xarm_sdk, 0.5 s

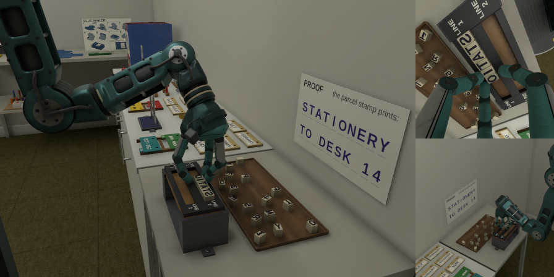R 404 -86 834, -2 -3 -100, -49 87 -2, 21, tips 0 -11 152, 30 17 154, -10 6 153. Base. Camera 236 -663 1173, 27 88 -39, 96 -29 0
arm.set_servo_cartesian([404.0, -86.5, 834.4, -179.0, -1.6, -151.0])
arm.set_gripper_position(122)
arm.move_thumb(0.0, -10.6, 152.4)
arm.move_index(29.5, 17.0, 153.9)
arm.move_middle(-10.3, 6.0, 152.5)
base.move(0.0, 0.0, 0.0)

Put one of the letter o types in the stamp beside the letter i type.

arm.set_servo_cartesian([415.2, -90.4, 858.8, -179.0, -1.9, -151.0])
arm.set_gripper_position(112)
arm.move_thumb(0.0, -8.3, 152.4)
arm.move_index(28.0, 16.3, 153.4)
arm.move_middle(-10.5, 5.9, 152.5)
